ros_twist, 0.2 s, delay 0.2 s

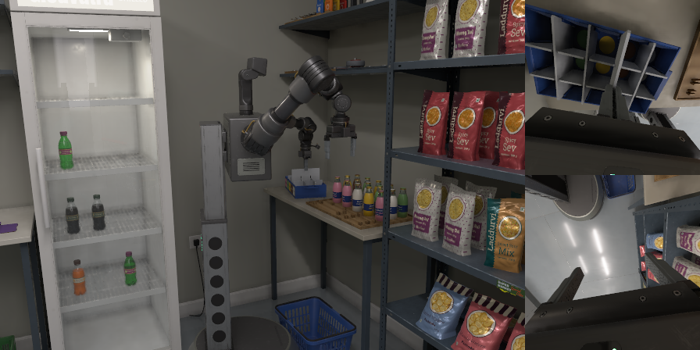R 398 -289 1203, -1 0 -100, 96 28 -1, 110. L 497 713 961, 0 0 -100, 0 -100 0, 3. Base. Camera -184 -2096 1499, 14 97 -20, 99 -15 -2

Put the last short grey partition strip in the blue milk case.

right_twist: {linear: {x: 0.000, y: 0.000, z: 0.000}, angular: {x: 0.00, y: 0.00, z: 0.00}}
right_gripper: {position: 0.110}
left_twist: {linear: {x: 0.000, y: 0.004, z: -0.118}, angular: {x: 0.00, y: 0.00, z: 0.00}}
left_gripper: {position: 0.000}
cmd_vel: {linear: {x: 0.000, y: 0.000}, angular: {z: 0.00}}
